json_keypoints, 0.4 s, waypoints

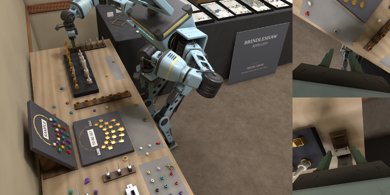R 474 -494 57, 0 0 -100, -19 -98 0, 61. L 348 307 182, -1 0 -100, 16 -99 0, 48. Base. Camera 876 1131 1033, -39 -62 -68, -85 52 2
{"right": {"points": [474.1, -494.5, 176.9, 481.6, -454.2, 57.1, 465.9, -533.7, 56.8]}, "left": {"points": [349.0, 307.4, 302.3, 353.6, 273.9, 182.3, 342.6, 340.6, 182.3]}, "base": [0.0, 0.0, 0.000]}

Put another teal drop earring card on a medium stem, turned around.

{"right": {"points": [473.0, -494.8, 177.2, 479.3, -465.0, 57.4, 468.3, -523.0, 56.9]}, "left": {"points": [349.3, 307.2, 302.3, 353.5, 273.9, 182.2, 342.6, 340.6, 182.4]}, "base": [0.0, -0.1, 0.000]}
